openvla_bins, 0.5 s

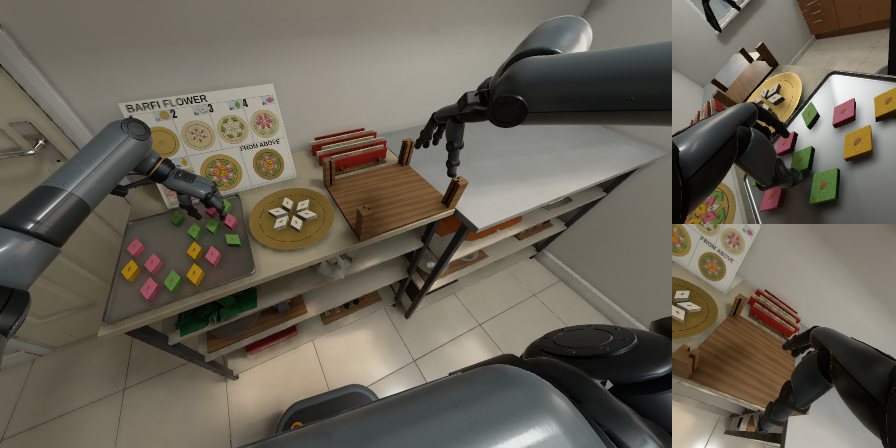R 222 -150 495, 0 67 74, -25 -72 65, 96, tips 17 -13 122, 29 106 123, 6 107 125, -18 107 121. L -346 -25 618, 0 67 75, -100 6 -6, 32, tips 17 -13 124, 26 -79 125, 6 -43 74, -13 -40 67. Camera 497, 0 -67 -74

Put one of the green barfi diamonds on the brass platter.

128 128 128 128 128 128 255 128 128 128 128 128 128 128 128 128 128 128 128 124 132 131 128 128 128 85 128 128 128 128 128 128 128 128 128 128 128 128
